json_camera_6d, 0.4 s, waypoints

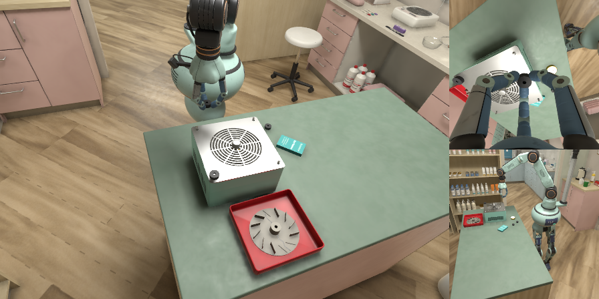R -51 -136 775, -7 67 74, 60 -57 57, 19, tips 0 -18 146, 15 9 146, -15 8 146. Base. Camera 1560, 7 -67 -74
{"arm": {"position": [-0.051, -0.136, 0.775], "rotation": [-0.799, -0.480, 0.362, 0.597, -0.568, 0.567], "gripper": 0.019, "thumb": [0.000, -0.018, 0.146], "index": [0.015, 0.009, 0.146], "middle": [-0.015, 0.008, 0.146]}, "base": [0.000, 0.000, 0.000]}

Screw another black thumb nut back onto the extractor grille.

{"arm": {"position": [-0.080, -0.097, 0.784], "rotation": [-0.910, -0.348, 0.227, 0.409, -0.653, 0.638], "gripper": 0.004, "thumb": [0.000, -0.007, 0.141], "index": [-0.001, 0.001, 0.138], "middle": [0.001, -0.001, 0.136]}, "base": [0.000, 0.000, 0.000]}
